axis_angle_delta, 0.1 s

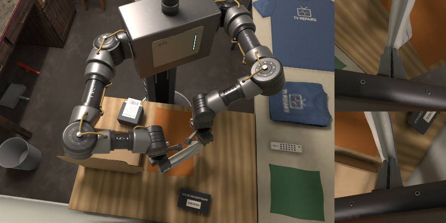R 503 -219 247, 17 3 -99, 97 15 17, 2. L 470 -14 246, 17 3 -98, -97 -15 -17, 2. Base. Camera 679 -273 1295, -35 15 -92, 38 93 1

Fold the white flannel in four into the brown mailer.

right position: -0.1 0.0 0.1; rotation: -0.68 -0.53 -0.50 0.2; gripper: 0.0
left position: -0.1 0.0 0.1; rotation: -0.09 0.07 -0.99 0.5; gripper: 0.0
base: -2.0 0.1 -6.0
